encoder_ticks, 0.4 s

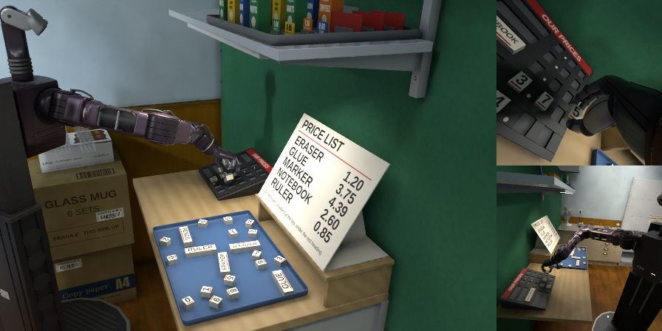R joints 64 82 -86 101 34 -63 81, 451 -496 89, -2 -18 -98, 74 -67 11, 21, tips 12 22 105, 20 56 106, 5 56 105, -9 36 47, -18 35 43. Torso joints 692. Base. Camera -780 -1254 758, 80 44 -40, 49 -87 1
2773,2978,1069,3193,2430,1333,2966,21,12,22,105,20,56,106,5,56,105,-9,36,47,-18,35,43,692,0,0,2048

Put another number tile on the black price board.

2777,2968,1046,3178,2415,1360,2971,6,13,36,101,19,48,104,5,51,103,-9,36,47,-18,35,43,692,0,0,2048
